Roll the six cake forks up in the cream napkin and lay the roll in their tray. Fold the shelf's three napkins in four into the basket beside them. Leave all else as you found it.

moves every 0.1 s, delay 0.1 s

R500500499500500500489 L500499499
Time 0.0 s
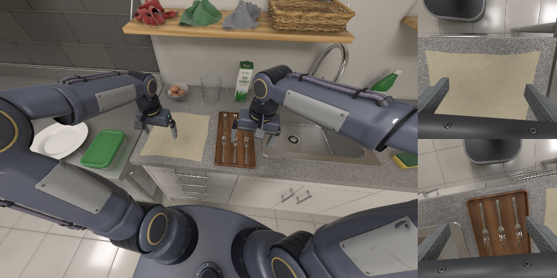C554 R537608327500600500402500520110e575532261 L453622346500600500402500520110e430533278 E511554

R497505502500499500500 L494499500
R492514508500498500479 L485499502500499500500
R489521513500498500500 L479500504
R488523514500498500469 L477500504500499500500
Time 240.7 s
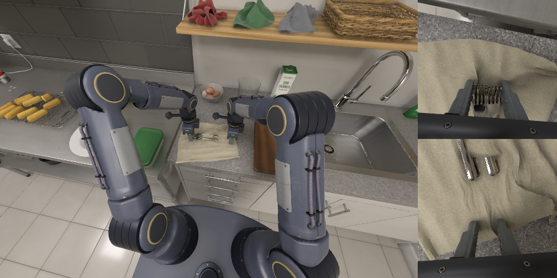C554 R530657365500600500519500598024e544552303 L479655369500600500509500600039e443549318 E511554

hold
hold
hold
R501500499500501500496
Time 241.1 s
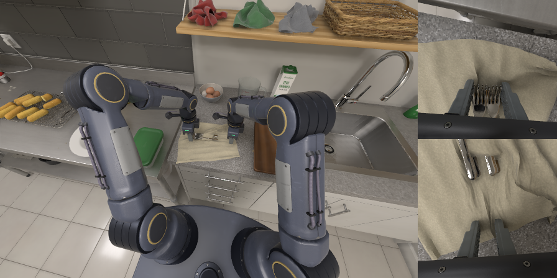C554 R530657364500600500519500598021e545552302 L479655369500600500509500600039e443549318 E511554

hold
R500500499500500500500
hold
R501500499500500500496
hold
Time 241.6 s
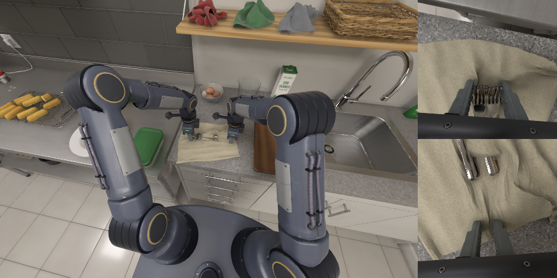C554 R530657364500600500519500598017e544552302 L479655369500600500509500600039e443549318 E511554

hold
hold
R501500498500500500496
hold
R500501499
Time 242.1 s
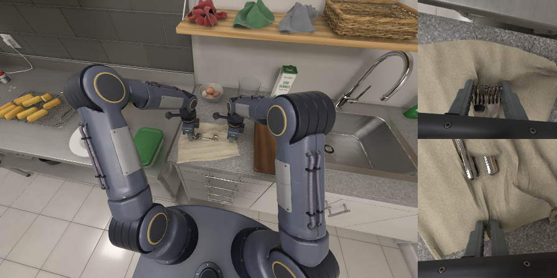C554 R530657364500600500520500598009e545552302 L479655369500600500509500600039e443549318 E511554

hold
R500500499500500500497
hold
R501501499500500500505
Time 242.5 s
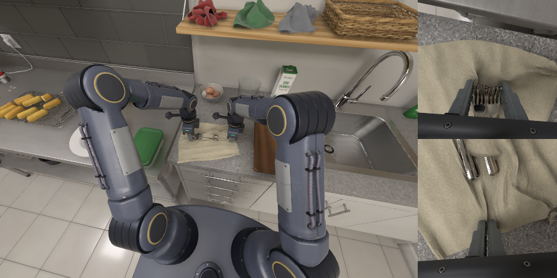C554 R530657364500600500519500598003e544552302 L479655369500600500509500600039e443549318 E511554

hold
R501500499500500500497
hold
R500501499500500500497
hold
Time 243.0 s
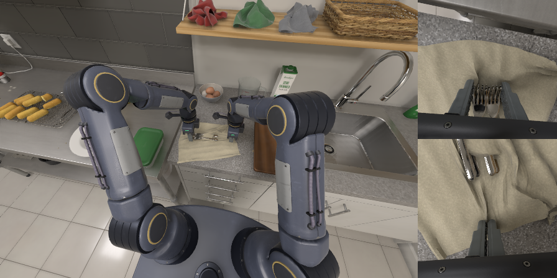C554 R530657364500600500519500598002e544552303 L479655369500600500509500600039e443549318 E511554

hold
hold
R501500498500500500506
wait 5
R501498499
R503496499
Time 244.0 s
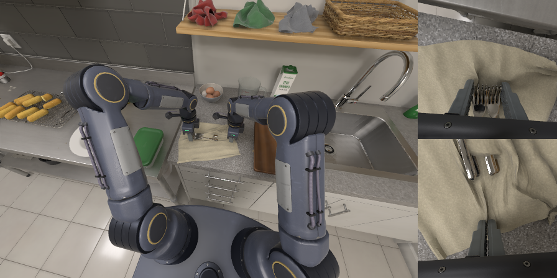C554 R530657364500600500519500598002e545552302 L479655369500600500509500600039e443549318 E511554

R504495499
R504495498
R504496498
R505498499
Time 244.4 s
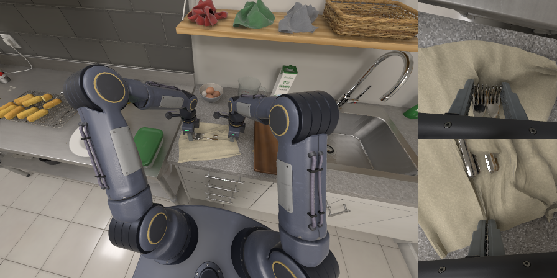C554 R531656364500600500519500598002e545551302 L479655369500600500509500600039e443549318 E511554

R506499499
R507498499
R507498499
R508499498
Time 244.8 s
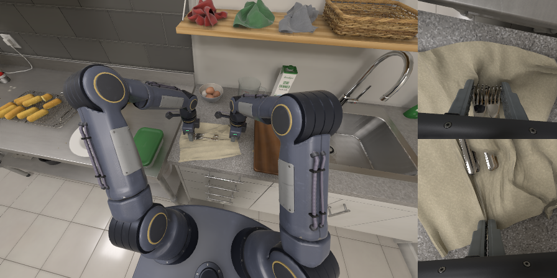C554 R532655364499600500519500598002e546551301 L480655369501600500509500600039e442549318 E511554

R509499498
R510499498
R510499498
R511499498
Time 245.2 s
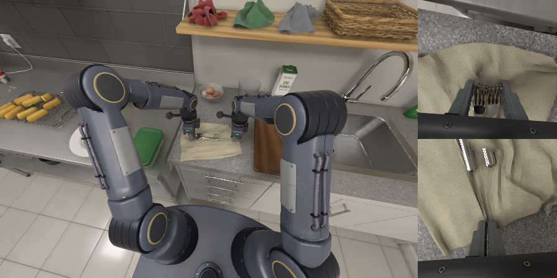C554 R534655364499600500519500598002e548550301 L480655369501600500509500600039e442549318 E511554

R510499498
R511499498 L497499499500499501504
R512499498
R512499498 L497499500
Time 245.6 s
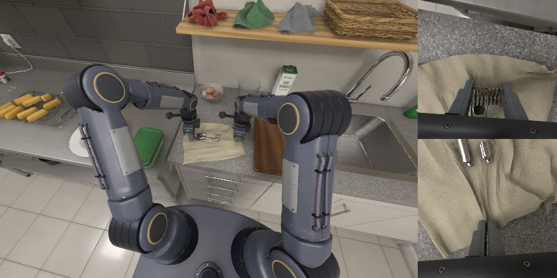C554 R537655363499600500519500598002e549550301 L480655369501600500509500600038e442549318 E511554

R510499498
R510500498
R508500498
hold
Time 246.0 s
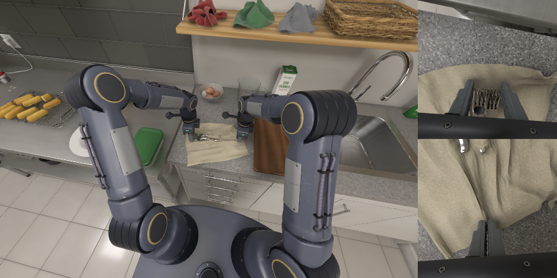C554 R540655363499600500519500598002e551549301 L480655369501600500509500600038e443549318 E511554

hold
hold
hold
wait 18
R503499499500500500492 L498499499
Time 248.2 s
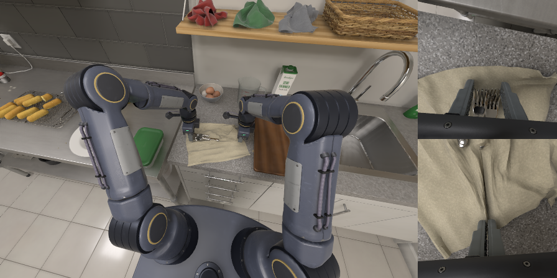C554 R541655363500600500519500598002e551549301 L479655369500600500509500600038e443549318 E511554

R504499499 L497499499
R505499499 L496498499
R505499498 L496498499
R506499498 L495499499
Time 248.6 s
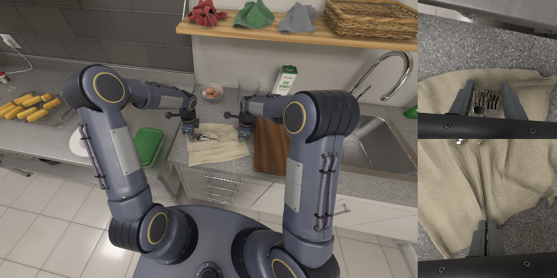C554 R541655363499600500519500598002e551549301 L479655369501600500509500600038e442549318 E511554

R507499499 L495499499
R507499499 L495498500
R504499499 L497498500
R503499498 L498498499
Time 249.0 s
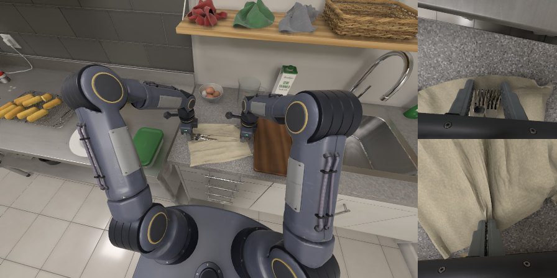C554 R544655363500600500520500598002e552549300 L477655369500600500509500600038e442549318 E511554

R504499498 L498498499
R504499499 L498498499
R504499499
R503500499 L498499499
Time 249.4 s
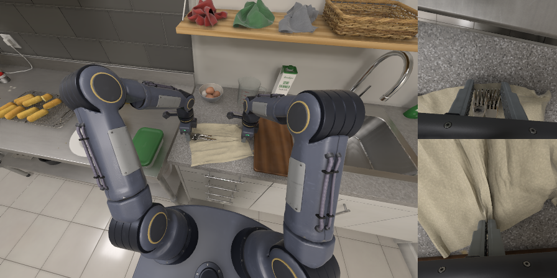C554 R545655363500600500519500598002e553549300 L476655369500600500509500600038e441549318 E511554

R503500498 L498499499
R504499498 L497498499
R504499498 L498498499
R504499499 L498498499
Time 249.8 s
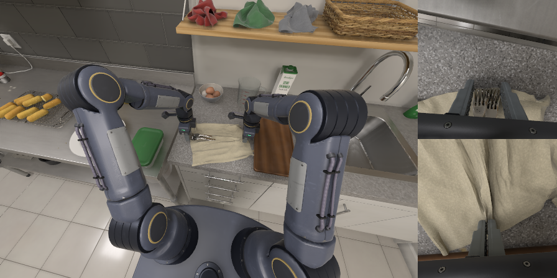C554 R547655362500600500519500598002e554549300 L475655369500600500509500600038e441549317 E511554

R504499499 L498499500
R504499499 L498499500
R503500498 L498498499
R504500498 L498498499
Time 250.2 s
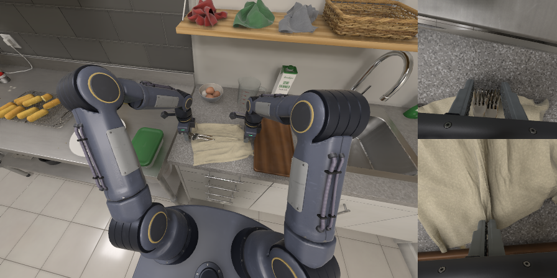C554 R548655362500600500519500598002e555549300 L474655370500600500509500600038e440549317 E511554

R504499499 L498498499
R504499499 L497499499
R504499499 L497498499
R503499498
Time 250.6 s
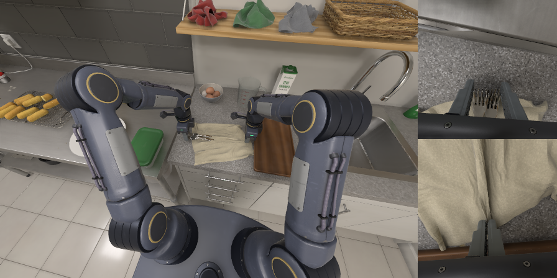C554 R549655362500600500519500598002e555549300 L473655370500600500509500600038e439548317 E511554

hold
hold
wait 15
L497499500
R502500499 L495499500
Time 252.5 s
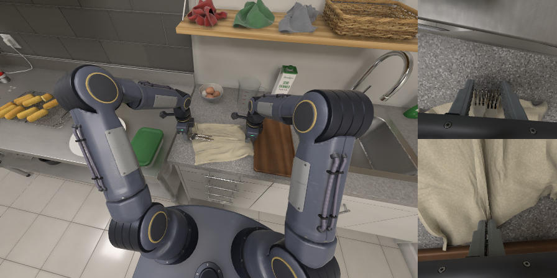C554 R549655362499600500519500598002e556548300 L473655370500600500509500600038e439548317 E511554

R503500499 L494499500
L493499499
R504499498 L493499500
R503499498 L493498500
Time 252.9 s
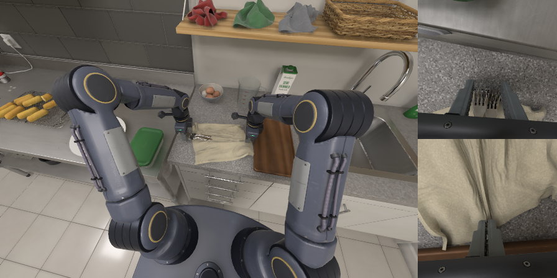C554 R550655362499600500519500598002e556549300 L471655370501600500509500600038e438548316 E511554

L493498500
R505500499 L492499499
L491499499
R506499498 L491498500
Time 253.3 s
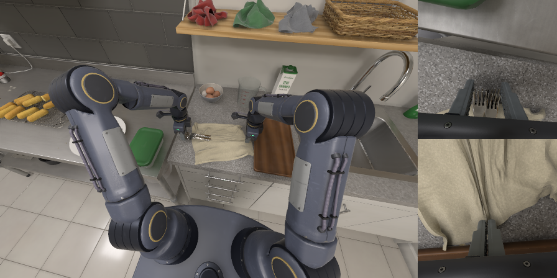C554 R549655362498600500519500598002e556548300 L470655370501600500509500600038e437548316 E511554

R507499498 L490498500
L490499500
L491499500
hold
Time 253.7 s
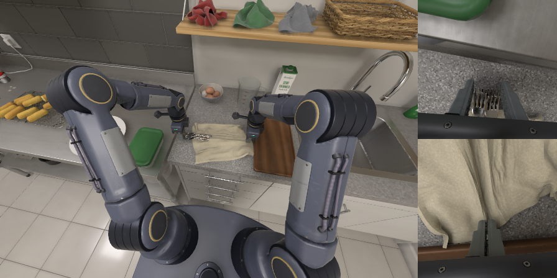C554 R550655362499600500519500598002e556548300 L467655370501600500509500600038e436548316 E511554

hold
hold
hold
hold
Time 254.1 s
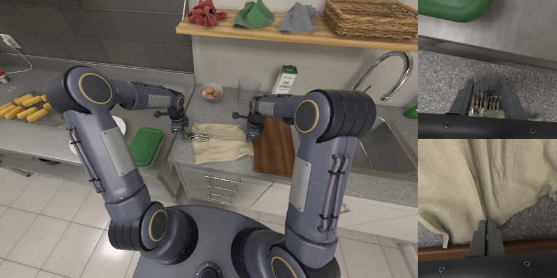C554 R550655362499600500519500598002e556548300 L467655370501600500509500600038e436548316 E511554

hold
hold
R503500498 L499499499501500501492
hold
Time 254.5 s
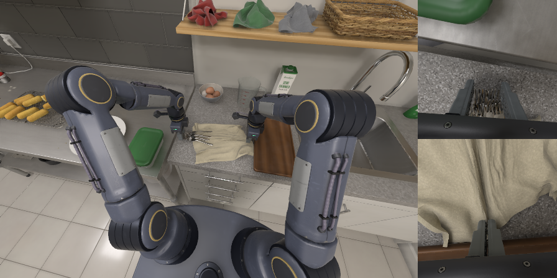C554 R551655362499600500519500598002e556548300 L466655371501600500509500600038e436548316 E511554

hold
hold
hold
hold
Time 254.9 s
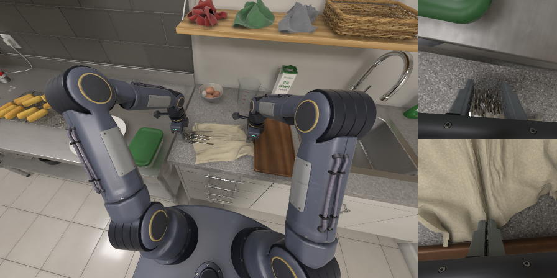C554 R551655362499600500519500598002e556548299 L467655371500600501509499600038e436548315 E511554

hold
hold
hold
hold
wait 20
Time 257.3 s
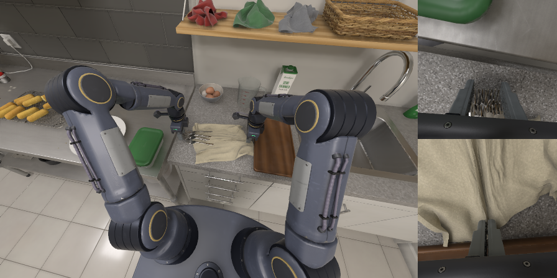C554 R551655362499600500519500598002e556548299 L467655371500600501509499600037e436548315 E511554

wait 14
R501500499 L500499498
L501499498
R500500499 L502499498
R500499499 L502499498
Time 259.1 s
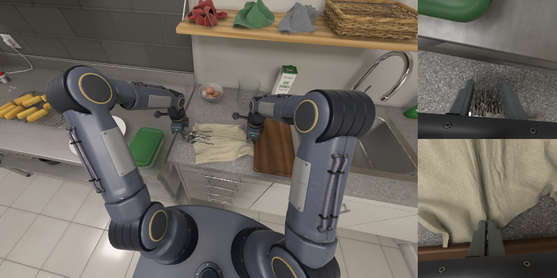C554 R551655362499600500519500598002e556548300 L467655370500600501509499600037e437548315 E511554

R500499499 L502499499
R500499499
L501500499
hold
L500502498
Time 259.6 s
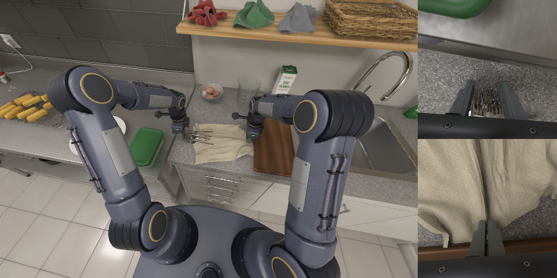C554 R550655362500600500519500598002e556549300 L468655370500600500509500600037e437548316 E511554

L500504498
R500500499
hold
hold
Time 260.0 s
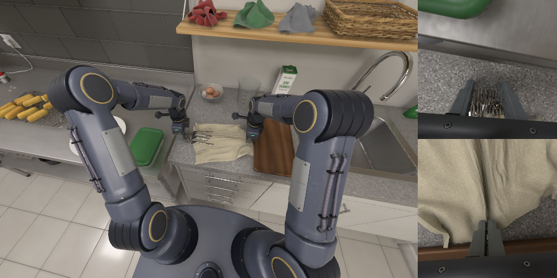C554 R550655362500600500519500598002e556549300 L468655371500600501509499600037e437548316 E511554

hold
hold
hold
hold
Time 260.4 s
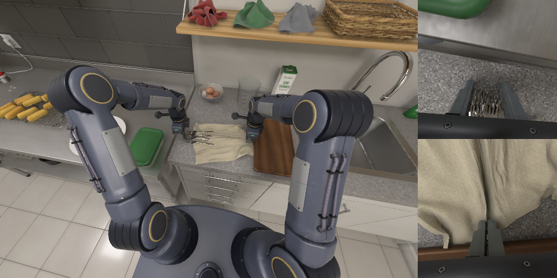C554 R550655362500600500519500598002e556549300 L468655371500600501509499600037e437548316 E511554

hold
hold
hold
hold
